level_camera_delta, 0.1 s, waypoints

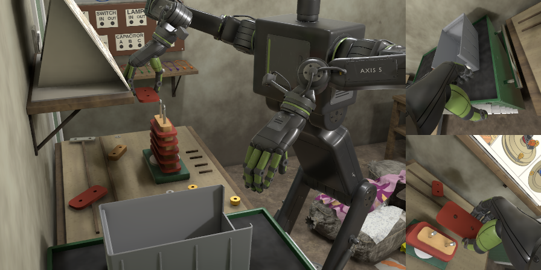R -169 381 1214, -2 100 0, -94 -2 -34, 50, tips 16 15 124, 21 80 125, 4 80 125, -13 78 122, -27 84 110. L 128 446 817, 1 100 1, 78 -1 62, 78, tips 15 0 124, 21 -93 126, 4 -93 125, -13 -94 122, -27 -93 108. Base. Camera 630, 0 40 92, 100 1 0

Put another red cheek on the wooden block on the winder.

R508505501501502499485t500525495i499484497m501491498r500496500l500500500 L500500500500500500501t500500500i500500500m500500500r500501500l500498500
